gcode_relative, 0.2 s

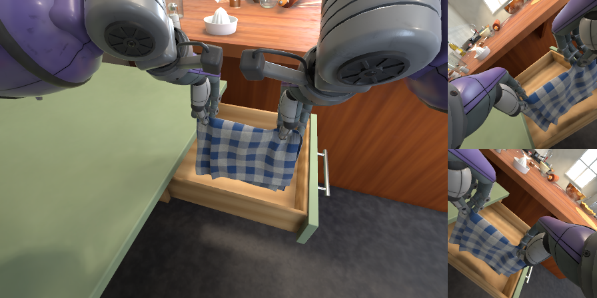R 485 -72 914, 0 0 -100, 100 -7 0, 0, tips 17 44 121, 21 58 125, 4 56 125, -13 52 122. L 515 73 913, 0 0 -100, -96 27 0, 0, tips 15 -43 122, 22 -58 125, 4 -57 125, -13 -52 122. Base. Head 6 46. Camera 207 8 1149, 69 7 -72, 10 -100 0

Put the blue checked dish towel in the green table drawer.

T1 G91 G1 X-1.1 Y-0.2 Z-14.6
T2 G91 G1 X-0.8 Y0.7 Z-15.0
